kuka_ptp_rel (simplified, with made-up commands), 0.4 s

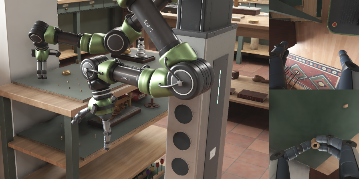R joints -21 36 62 -38 -84 -111, 684 -57 28, 0 0 -100, -66 75 0, 9, tips 0 -14 129, 12 12 130, -12 13 131. L joints -3 -51 143 0 -108 0, 176 217 -9, 39 -2 -92, -92 5 -39, 126, tips 0 75 145, 12 -74 147, -12 -74 147. Torso joints 577. Base. Camera -634 1198 565, 52 -80 -31, -83 -55 3

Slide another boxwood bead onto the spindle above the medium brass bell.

R: PTP_REL {A1 8.63, A2 -2.62, A3 12.44, A4 4.76, A5 -4.66, A6 -12.75}
R: GRIP(5.9)
L: PTP_REL {A1 0.05, A2 0.02, A3 -0.01, A4 -0.01, A5 -0.01, A6 -0.06}
